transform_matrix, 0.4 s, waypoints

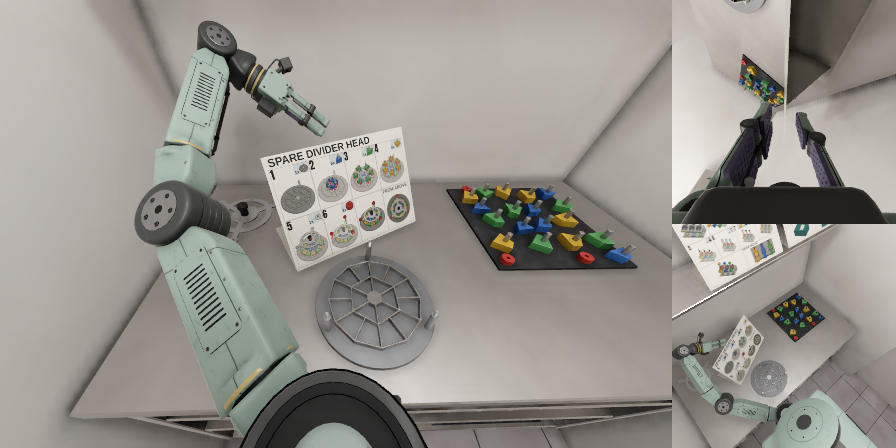R 816 33 303, 0 -79 -61, 77 39 -50, 30. Base. Camera 239 -2 508, 73 -2 -68, -2 -100 0
matrix: -0.639 0.769 0.001 0.816 0.472 0.393 -0.789 0.033 -0.608 -0.504 -0.614 0.303; gripper: 0.030
base: 0.000 0.000 0.000

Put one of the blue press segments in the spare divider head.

matrix: -0.627 0.779 -0.004 0.758 0.619 0.495 -0.610 0.025 -0.473 -0.386 -0.792 0.321
